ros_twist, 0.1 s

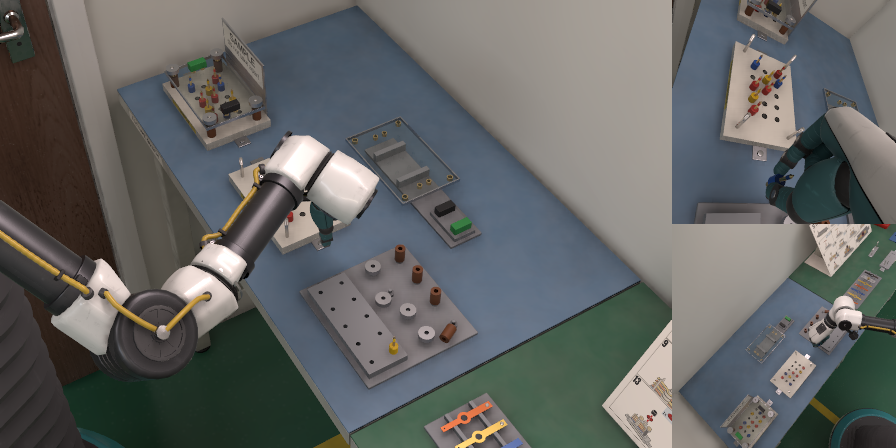R 445 -418 94, 0 0 -100, 79 61 0, 1, tips 15 36 124, 16 58 126, 7 45 63, -10 43 56, -22 42 51. Base. Camera -352 -929 1145, 58 36 -74, 52 -85 -1

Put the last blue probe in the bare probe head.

twist: {linear: {x: 0.141, y: 0.174, z: 0.002}, angular: {x: -0.01, y: -0.04, z: -0.39}}
gripper: {position: 0.000}
thumb: {thumb_x: 0.000, thumb_y: 0.000, thumb_z: 0.000}
index: {index_x: 0.000, index_y: 0.000, index_z: 0.000}
middle: {middle_x: 0.000, middle_y: 0.000, middle_z: 0.000}
ring: {ring_x: 0.000, ring_y: 0.000, ring_z: 0.000}
little: {little_x: 0.000, little_y: 0.000, little_z: 0.000}
cmd_vel: {linear: {x: 0.000, y: 0.000}, angular: {z: 0.00}}
